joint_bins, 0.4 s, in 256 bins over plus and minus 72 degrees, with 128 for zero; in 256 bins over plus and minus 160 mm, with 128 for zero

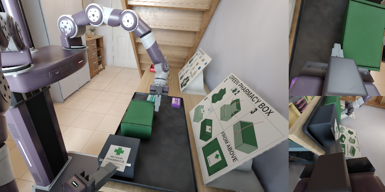R joints 50 80 27 47 -116 -91 -69, 441 -328 86, 42 89 -16, 4 16 99, 0. L joints -1 68 14 65 -127 -46 49, 548 50 63, 0 -57 -82, -100 -1 0, 0. Torso joints 807. Base. Camera 553 -575 475, -10 87 -48, 99 15 6

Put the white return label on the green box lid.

127 101 141 150 137 135 121 0 128 128 128 128 128 128 128 0 128 128 128 128
